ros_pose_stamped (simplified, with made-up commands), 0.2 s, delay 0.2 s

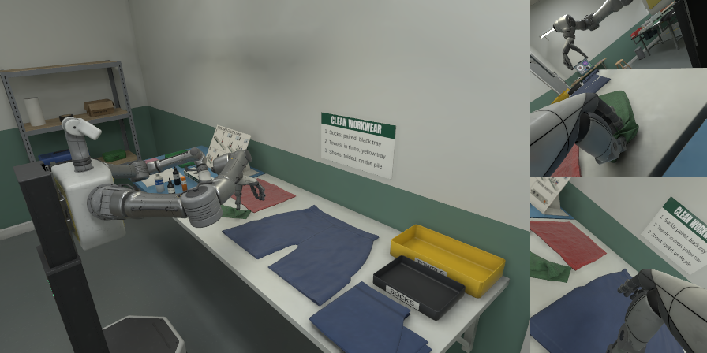R 580 -324 192, 1 0 -100, 100 8 1, 104, tips 9 -10 133, 25 111 135, 6 113 135, -12 113 132. L 651 194 15, -4 -17 -98, 28 94 -18, 7, tips 18 -44 131, 25 -65 134, 7 -67 134, -11 -66 132. Base. Camera -167 -1429 851, 56 73 -38, 78 -63 -6
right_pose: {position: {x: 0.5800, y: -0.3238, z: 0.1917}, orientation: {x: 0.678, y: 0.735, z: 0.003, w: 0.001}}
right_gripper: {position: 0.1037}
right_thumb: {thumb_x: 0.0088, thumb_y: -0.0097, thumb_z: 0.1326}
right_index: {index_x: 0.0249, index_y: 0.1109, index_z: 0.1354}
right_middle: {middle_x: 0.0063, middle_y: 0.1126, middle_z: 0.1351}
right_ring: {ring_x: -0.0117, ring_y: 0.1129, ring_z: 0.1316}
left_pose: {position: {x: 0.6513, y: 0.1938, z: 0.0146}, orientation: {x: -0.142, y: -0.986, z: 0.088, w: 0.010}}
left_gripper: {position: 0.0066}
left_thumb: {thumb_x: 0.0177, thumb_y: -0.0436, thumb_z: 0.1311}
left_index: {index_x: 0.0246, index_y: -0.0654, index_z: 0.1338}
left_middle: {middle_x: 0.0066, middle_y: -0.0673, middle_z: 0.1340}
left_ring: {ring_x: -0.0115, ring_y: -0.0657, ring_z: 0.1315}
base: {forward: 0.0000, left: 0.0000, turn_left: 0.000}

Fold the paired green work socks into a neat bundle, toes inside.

right_pose: {position: {x: 0.5803, y: -0.3238, z: 0.1916}, orientation: {x: 0.678, y: 0.735, z: 0.003, w: 0.001}}
right_thumb: {thumb_x: 0.0087, thumb_y: -0.0098, thumb_z: 0.1326}
right_index: {index_x: 0.0249, index_y: 0.1129, index_z: 0.1352}
right_middle: {middle_x: 0.0062, middle_y: 0.1129, middle_z: 0.1351}
right_ring: {ring_x: -0.0116, ring_y: 0.1131, ring_z: 0.1315}
left_pose: {position: {x: 0.6502, y: 0.1914, z: 0.0118}, orientation: {x: -0.141, y: -0.986, z: 0.092, w: 0.013}}
left_gripper: {position: 0.0000}
left_thumb: {thumb_x: 0.0177, thumb_y: -0.0505, thumb_z: 0.1292}
left_index: {index_x: 0.0233, index_y: -0.0590, index_z: 0.1330}
left_middle: {middle_x: 0.0066, middle_y: -0.0635, middle_z: 0.1340}
left_ring: {ring_x: -0.0115, ring_y: -0.0631, ring_z: 0.1315}
